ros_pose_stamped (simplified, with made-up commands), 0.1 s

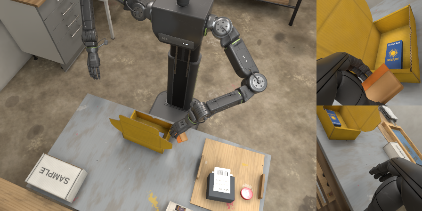R 341 -383 1046, 0 0 -100, 90 44 0, 81, tips 12 -11 103, 18 89 104, 3 89 105, -10 90 102, -24 87 86. L 508 160 987, -1 1 -100, -61 79 1, 49, tips 13 -6 105, 17 -67 105, 3 -67 106, -11 -67 102, -23 -63 92. Base. Camera 1042 275 2109, -49 -20 -85, -37 93 -1
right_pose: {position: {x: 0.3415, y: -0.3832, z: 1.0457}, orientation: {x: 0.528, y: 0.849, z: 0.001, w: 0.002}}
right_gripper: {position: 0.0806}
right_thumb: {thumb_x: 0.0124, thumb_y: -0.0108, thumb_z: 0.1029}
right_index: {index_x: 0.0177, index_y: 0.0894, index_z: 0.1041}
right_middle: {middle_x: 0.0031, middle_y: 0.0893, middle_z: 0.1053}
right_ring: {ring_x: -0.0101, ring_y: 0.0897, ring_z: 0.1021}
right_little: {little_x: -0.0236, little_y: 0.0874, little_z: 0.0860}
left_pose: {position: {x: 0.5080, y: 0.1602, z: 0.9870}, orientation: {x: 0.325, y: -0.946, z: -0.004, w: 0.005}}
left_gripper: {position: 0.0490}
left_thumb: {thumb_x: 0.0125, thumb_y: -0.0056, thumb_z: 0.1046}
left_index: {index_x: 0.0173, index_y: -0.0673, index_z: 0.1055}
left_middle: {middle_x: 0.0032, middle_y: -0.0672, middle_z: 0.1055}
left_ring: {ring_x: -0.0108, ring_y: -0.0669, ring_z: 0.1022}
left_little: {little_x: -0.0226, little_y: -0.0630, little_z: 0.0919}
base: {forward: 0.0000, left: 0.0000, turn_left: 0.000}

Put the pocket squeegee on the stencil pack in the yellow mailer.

right_pose: {position: {x: 0.3415, y: -0.3832, z: 1.0456}, orientation: {x: 0.528, y: 0.849, z: 0.001, w: 0.001}}
right_gripper: {position: 0.0800}
right_thumb: {thumb_x: 0.0125, thumb_y: -0.0106, thumb_z: 0.1027}
right_index: {index_x: 0.0176, index_y: 0.0886, index_z: 0.1044}
right_middle: {middle_x: 0.0031, middle_y: 0.0896, middle_z: 0.1053}
right_ring: {ring_x: -0.0100, ring_y: 0.0899, ring_z: 0.1020}
right_little: {little_x: -0.0236, little_y: 0.0876, little_z: 0.0860}
left_pose: {position: {x: 0.5120, y: 0.1160, z: 0.9875}, orientation: {x: 0.232, y: -0.973, z: -0.004, w: 0.002}}
left_gripper: {position: 0.0344}
left_thumb: {thumb_x: 0.0115, thumb_y: -0.0246, thumb_z: 0.1026}
left_index: {index_x: 0.0170, index_y: -0.0563, index_z: 0.1042}
left_middle: {middle_x: 0.0035, middle_y: -0.0605, middle_z: 0.1040}
left_ring: {ring_x: -0.0107, ring_y: -0.0650, ring_z: 0.1020}
left_little: {little_x: -0.0227, little_y: -0.0628, little_z: 0.0919}
base: {forward: 0.0000, left: -0.0001, turn_left: 0.000}
